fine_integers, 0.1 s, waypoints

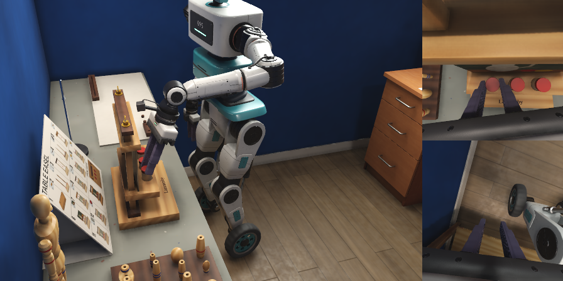R 20 -341 467, 0 0 -100, 0 100 0, 36. L 567 469 964, 37 -2 -93, -6 -100 0, 32. Base. Camera 895 1463 1728, -41 -74 -54, -88 47 3
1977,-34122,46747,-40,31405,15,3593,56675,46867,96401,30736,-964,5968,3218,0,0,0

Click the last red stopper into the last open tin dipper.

2071,-34117,46711,-38,31404,17,3593,56568,46863,95924,30711,-964,5954,0,0,-2,1
